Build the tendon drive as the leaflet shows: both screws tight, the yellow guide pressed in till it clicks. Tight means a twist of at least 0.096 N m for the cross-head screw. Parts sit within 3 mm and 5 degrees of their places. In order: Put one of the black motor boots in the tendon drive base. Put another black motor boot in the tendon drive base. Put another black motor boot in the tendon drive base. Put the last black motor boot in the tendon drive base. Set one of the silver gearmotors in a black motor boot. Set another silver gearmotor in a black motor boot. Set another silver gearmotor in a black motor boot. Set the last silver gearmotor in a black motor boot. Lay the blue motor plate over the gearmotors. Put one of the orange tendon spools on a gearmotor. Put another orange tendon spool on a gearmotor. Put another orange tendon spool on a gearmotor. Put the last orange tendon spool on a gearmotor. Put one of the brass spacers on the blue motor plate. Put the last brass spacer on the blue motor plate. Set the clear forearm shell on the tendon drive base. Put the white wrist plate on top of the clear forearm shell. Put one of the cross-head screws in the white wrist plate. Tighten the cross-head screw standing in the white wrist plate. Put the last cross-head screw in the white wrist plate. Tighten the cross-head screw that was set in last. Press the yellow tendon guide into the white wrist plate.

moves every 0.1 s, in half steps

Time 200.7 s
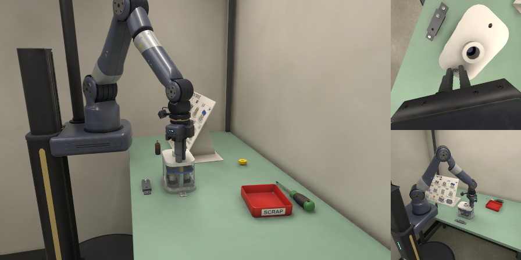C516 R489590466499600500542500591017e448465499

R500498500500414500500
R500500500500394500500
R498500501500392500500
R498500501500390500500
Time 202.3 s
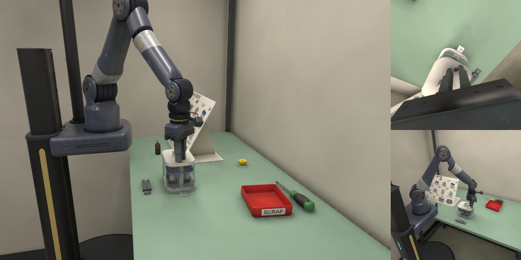C516 R489590466500600501462500408017e447465499

R500498500500390500500
R500498500500390500500
R499500502500390500500
R499500502498392501500
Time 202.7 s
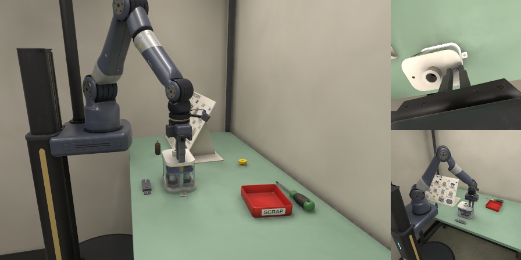C516 R489590466499600501542501409017e448465499

R498500501498390501500
R500498500500392500500
R500498500500400500500
R498500501500436500500
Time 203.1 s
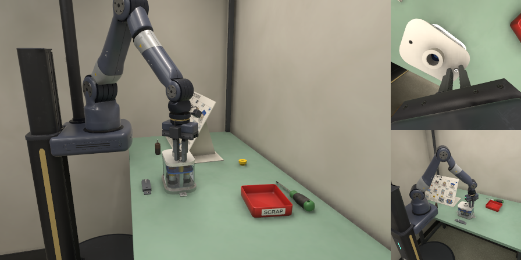C516 R489590466499600500594501467017e448465499

R498500501500478500500
hold
R500498500500500500483
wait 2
R499500502
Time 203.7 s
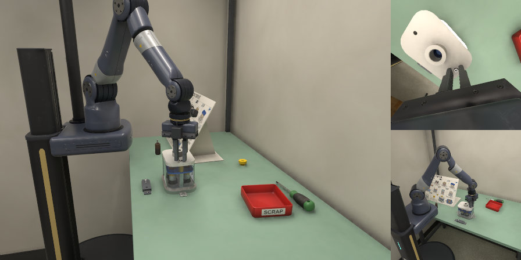C516 R489590466499600500597501476017e448465499

hold
hold
hold
hold
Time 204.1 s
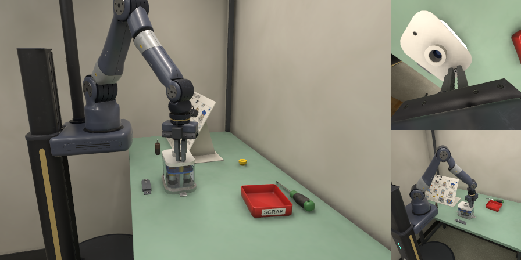C516 R489590466499600500597501476009e448465499

R498498501500508500500
R498498501500546500500
R496498501500586500500
R496498501500604500500
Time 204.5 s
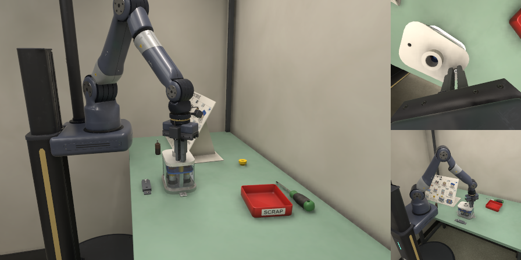C516 R489590466499600500584501445009e448465499

R496498501500608500500
R496498501500608500500
R496498501500610500500
R496498501500610500500
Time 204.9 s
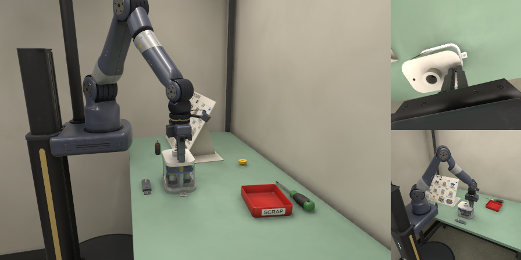C516 R489590466500600500518500402009e448465499

R496498501500610500500
R497498503502608499500
R497498503502610501500
R497498503502610501500
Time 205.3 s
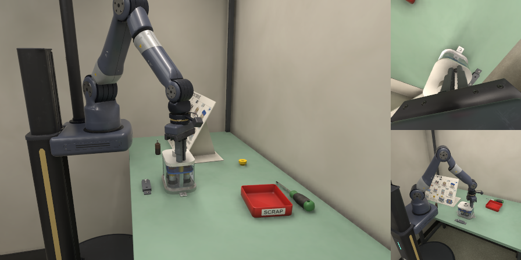C516 R489590466500600500440500420009e448465499

R497498503500608500500
R497498503500608500500
R499498502500610500500
R498498501500610500500
